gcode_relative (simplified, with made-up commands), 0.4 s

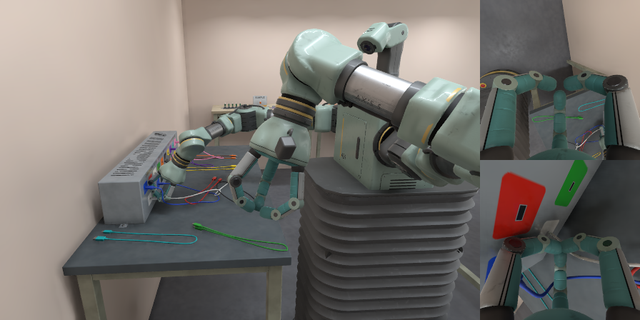R 713 -149 50, 56 -1 -83, -83 2 -56, 0, tips 0 -4 131, 7 5 132, -7 5 132. L 419 410 269, 36 13 -93, 87 32 38, 12, tips 0 14 132, 12 -7 132, -12 -7 133. Base. Camera 459 829 487, -4 -95 -30, -100 4 -2

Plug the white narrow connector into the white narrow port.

T1 G91 G1 X2.5 Y0.0 Z-0.5 A0.3 B-1.6 C0.0 S10.3
T1 M100 (thumb) 0.0 3.5 -2.9
T1 M100 (index) -4.0 -2.8 -4.9
T1 M100 (middle) 3.6 -2.3 -5.4
T2 G91 G1 X0.0 Y0.0 Z0.0 A0.0 B0.0 C0.0 S12.7
